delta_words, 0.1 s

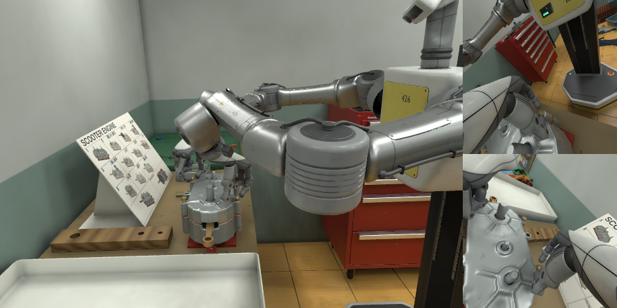R -128 351 894, 1 100 2, -71 2 -70, 9, tips 17 32 123, 18 69 123, 7 46 80, -11 43 71. L 1 350 749, 0 100 -1, -66 -1 -75, 8, tips 17 -33 122, 18 -69 124, 7 -47 80, -10 -43 71. Base. Camera 1243, -1 30 96, 100 4 0

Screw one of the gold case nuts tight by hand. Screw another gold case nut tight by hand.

R left 1 up 2 tipnear 1 ccw 26t500501500i500499500m500500500r500500500 L right 1 near 1 tipaway 1 ccw 20 open 1t500501500i500500500m500500500r500500500 B500500500
